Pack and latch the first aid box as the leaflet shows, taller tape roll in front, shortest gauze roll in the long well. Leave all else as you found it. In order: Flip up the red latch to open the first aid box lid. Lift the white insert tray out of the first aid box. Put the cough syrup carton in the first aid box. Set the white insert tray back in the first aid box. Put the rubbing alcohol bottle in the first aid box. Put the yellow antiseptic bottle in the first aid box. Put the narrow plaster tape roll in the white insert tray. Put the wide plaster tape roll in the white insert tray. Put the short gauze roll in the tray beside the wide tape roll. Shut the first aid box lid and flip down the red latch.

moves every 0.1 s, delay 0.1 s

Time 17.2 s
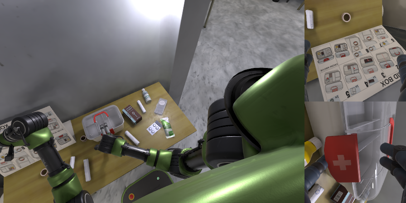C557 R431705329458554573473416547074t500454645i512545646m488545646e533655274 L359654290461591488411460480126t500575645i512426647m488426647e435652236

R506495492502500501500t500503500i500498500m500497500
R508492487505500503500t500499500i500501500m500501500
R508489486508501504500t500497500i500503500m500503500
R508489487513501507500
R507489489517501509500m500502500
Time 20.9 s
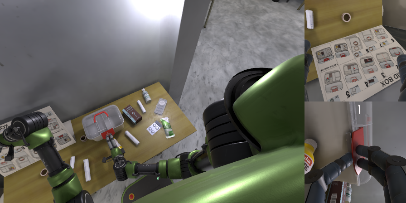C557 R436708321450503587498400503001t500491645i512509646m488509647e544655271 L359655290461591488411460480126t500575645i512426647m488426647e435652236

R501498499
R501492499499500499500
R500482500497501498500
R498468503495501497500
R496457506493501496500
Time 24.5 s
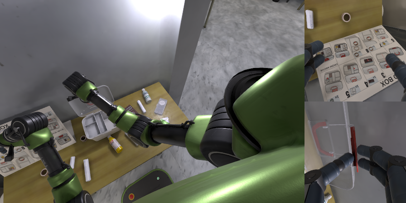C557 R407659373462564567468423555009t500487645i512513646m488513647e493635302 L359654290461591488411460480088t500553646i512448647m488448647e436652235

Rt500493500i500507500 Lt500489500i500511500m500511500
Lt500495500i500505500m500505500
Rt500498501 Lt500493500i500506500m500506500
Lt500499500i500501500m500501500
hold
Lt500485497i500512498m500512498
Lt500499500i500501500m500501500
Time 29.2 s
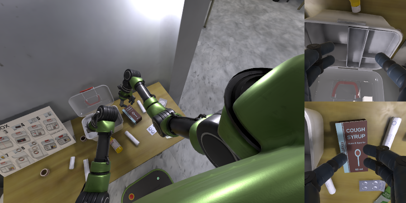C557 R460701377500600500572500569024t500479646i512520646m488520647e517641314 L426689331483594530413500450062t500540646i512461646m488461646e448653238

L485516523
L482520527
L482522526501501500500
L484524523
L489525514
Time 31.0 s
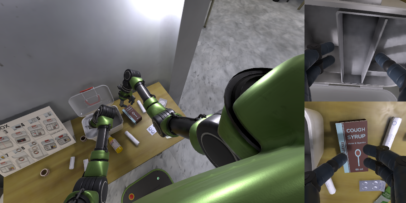C557 R460701377500600500572500569024t500479646i512520646m488520647e517641314 L418709344483594530412500452059t500538646i512462646m488462646e446649249

Lt500488500i500512500m500512500
Lt500492500i500508500m500508500
Lt500497498i500501499m500501499
Lt500493497i500503498m500503498
Lt500491497i500505498m500505498
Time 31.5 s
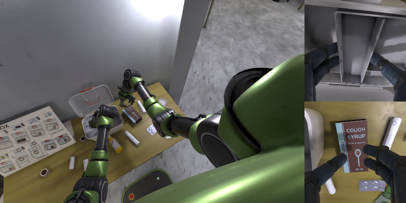C557 R460701377500600500572500569024t500479646i512520646m488520647e517641314 L418709344483594530412500452041t500529645i512471646m488471647e446649249

Lt500492498
Lt500492498i500507499m500507499
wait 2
L500498499
L500492499
L500484499
L499472496
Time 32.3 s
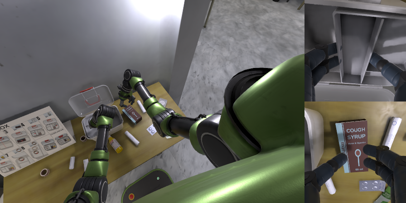C557 R460701377500600500572500569024t500479646i512520646m488520647e517641314 L418707344483594530412500452040t500528645i512471646m488471646e446649249

L496464491
L488461478500497500500
L479465464499494500500
L467476452499491499500
L459485447499490499500
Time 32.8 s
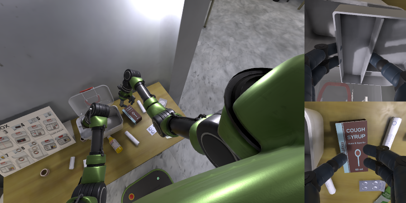C557 R460701377500600500572500569024t500479646i512520646m488520647e517641314 L411693334482594529415500447040t500528645i512471646m488471646e445652241

L452493445500489500500
L449497445500489500500
L448500446500489501500
L448501447499489501500
L449501448499489501500
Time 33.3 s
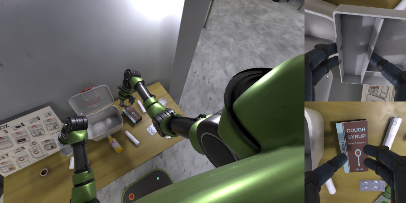C557 R460701377500600500572500569024t500479646i512520646m488520647e517641314 L390692311479594526425501434040t500528645i512471646m488471646e443654228

L451501450500489501500
L459501457500490501500
L469501467500493501500
L483500480500496501500
L493500491500498501500
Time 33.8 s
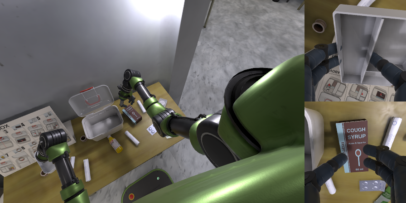C557 R460701377500600500572500569024t500479646i512520646m488520647e517641314 L373692294475594523433501426040t500528645i512471646m488471646e443655222

hold
hold
hold
R501503498t500492500i500508500m500508500
R502506496t500484500i500516500m500517500
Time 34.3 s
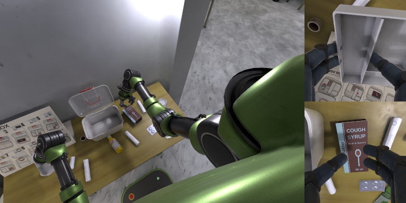C557 R460702377500600500572500569026t500478646i512521646m488521647e517641314 L373692294475594523434500425040t500528645i512471646m488471646e443655222

R504510494t500476500i500524500m500524500
R505511494t500473500i500527500m500527500
R505512493m500520500
R505513493
R505514492t500496499
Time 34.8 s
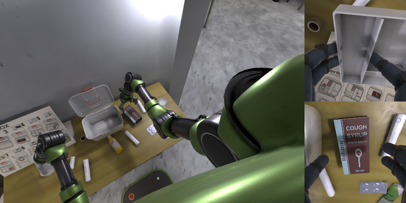C557 R462707375500600500572500569087t500447646i512551647m488551647e518643312 L373692294475594523434500425040t500528645i512471646m488471646e443655222

R505513493i500502500
R505513493
R505513493
R505513493
R504513493
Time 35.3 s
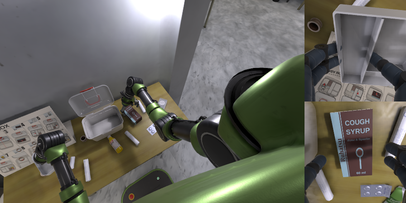C557 R464713372500600500572500569090t500446645i512553647m488553647e520644310 L373692294475594523434500425040t500528645i512471646m488471646e443655222

R503513495
R502514497
R501516498
R501517499
R501518499
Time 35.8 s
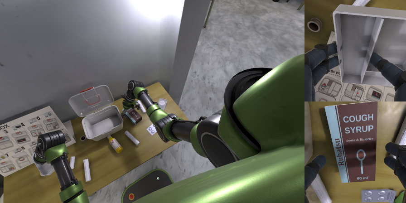C557 R464719371500600500572500569090t500446645i512553647m488553647e520644310 L373692294475594523434500425040t500528645i512471646m488471646e443655222

R501518500
R501516499
R501512499
hold
R500502499
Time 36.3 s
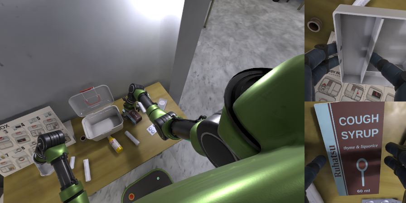C557 R465726371500600500572500569090t500446645i512553647m488553647e519643312 L373692294475594523434500425040t500528645i512471646m488471646e443655222

hold
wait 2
Rt500505500i500496500m500497500
Rt500512500i500488500m500489500
Rt500512500 Lt500493499m500507498
Rt500512500i500488500m500489500
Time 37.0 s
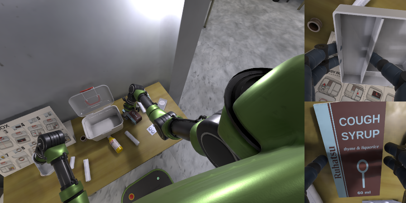C557 R464726371500600500572500569077t500453645i512547647m488547647e519643312 L373692294475594523434500425040t500528645i512471646m488471646e443655222

Rt500511500i500489500m500488500
Rt500503500i500498500m500499500
Rt500508499i500494499m500495499
Rt500515498i500490499m500491499
Ri500488499m500489499
Rt500517497i500486498m500487498
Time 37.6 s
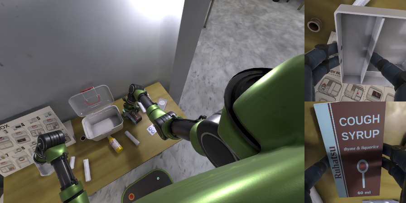C557 R464726371500600500572500569065t500460645i512542647m488542647e519643312 L373692294475594523434500425040t500528645i512472646m488472646e443655222

Ri500485498m500486498
hold
R501497499
R501491500
R501483500
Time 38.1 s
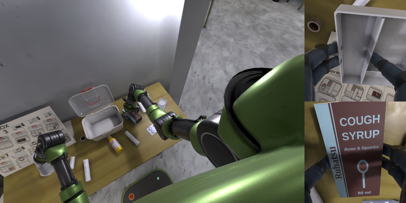C557 R465725370500600500572500569064t500460645i512541647m488541647e519643311 L373692294475594523434500425040t500528645i512472646m488472646e443655222

R502472501502498500500
R504463501506494501500
R508460502514485504500
R512462504521477506500
R514467504525469507500
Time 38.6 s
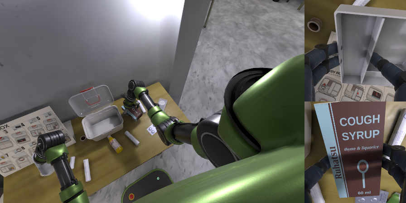C557 R467711372495599513562493578064t500460645i512541647m488541647e524648304 L373692294475594523434500425040t500528645i512472646m488472646e443655222

R513470503527465506500
R510473501527462506500
R506475499526460505500
R502477496525459504500
R498478494525459503500
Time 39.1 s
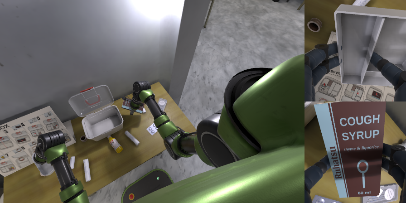C557 R470700374470586541514461591064t500460645i512541647m488541647e531653292 L373692294475594523434500425040t500528645i512472646m488472646e443655222

R495480491525459503500
R491481490525459502500
R488482488525459501500
R485483488526460500500
R482485487527460500500
